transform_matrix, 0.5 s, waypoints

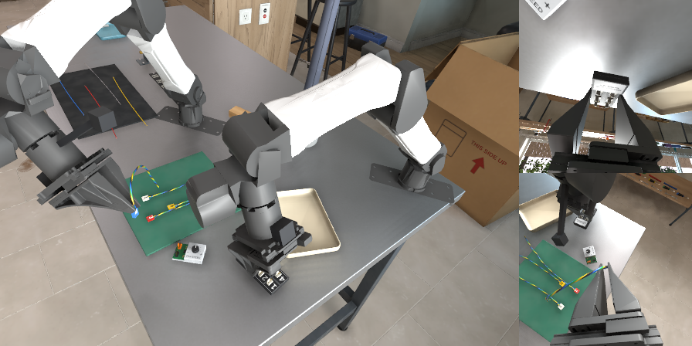R 482 -168 148, 9 70 -71, 97 9 20, 9. L 431 31 30, 19 38 -90, -89 45 0, 44. Camera 736 92 533, -71 -19 -68, -33 94 9
right matrix: -0.206 0.975 0.086 0.482 0.711 0.089 0.698 -0.168 0.672 0.205 -0.711 0.148; gripper: 0.009
left matrix: -0.408 -0.892 0.194 0.431 -0.808 0.452 0.379 0.031 -0.425 -0.002 -0.905 0.030; gripper: 0.044

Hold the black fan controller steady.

right gripper: 0.000
left matrix: -0.404 -0.896 0.185 0.431 -0.810 0.444 0.384 0.030 -0.426 0.005 -0.905 0.014; gripper: 0.034
